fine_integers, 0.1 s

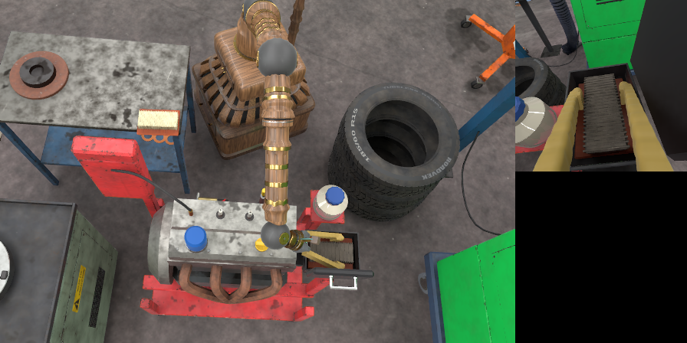R 176 1086 89, -71 34 -62, 44 90 0, 82. Camera 698 1239 1678, -22 -32 -92, -91 40 8
17604,108568,8908,-5063,-21887,-2407,8154

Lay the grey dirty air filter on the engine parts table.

17614,108561,8909,-5076,-21896,-2415,5808
